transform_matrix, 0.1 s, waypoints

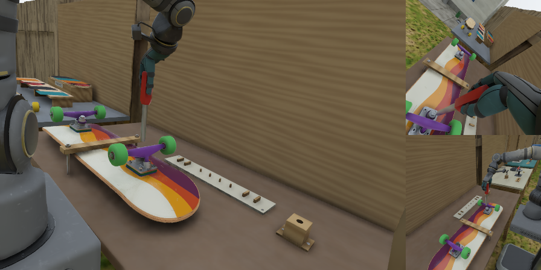R 396 138 300, 0 0 -100, 27 96 0, 23, tips 13 25 106, 18 61 107, 2 60 107. Base. Camera 33 -398 377, 72 64 -28, 68 -72 14
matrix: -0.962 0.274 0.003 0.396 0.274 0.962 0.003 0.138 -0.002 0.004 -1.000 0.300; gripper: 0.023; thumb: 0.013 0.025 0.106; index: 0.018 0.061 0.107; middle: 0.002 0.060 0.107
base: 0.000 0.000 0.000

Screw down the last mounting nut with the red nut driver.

matrix: -0.980 -0.199 -0.005 0.374 -0.199 0.980 0.015 0.105 0.002 0.016 -1.000 0.303; gripper: 0.008; thumb: 0.014 0.036 0.104; index: 0.018 0.054 0.106; middle: 0.003 0.055 0.106
